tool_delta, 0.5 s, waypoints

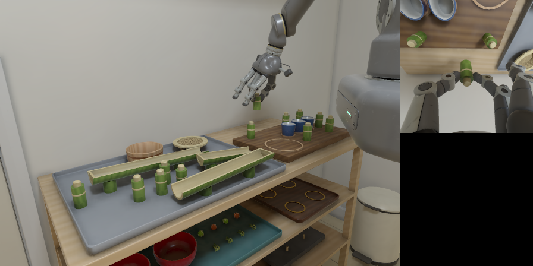R 229 177 1083, -25 94 24, -80 -6 -59, 24, tips 0 -25 175, 30 95 176, 0 23 177, -30 95 176. Base. Camera 355, -1 29 96, 100 4 0

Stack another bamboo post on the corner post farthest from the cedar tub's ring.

R523305481500500500485t500510497i500500500m500484494r500500500 B500500500
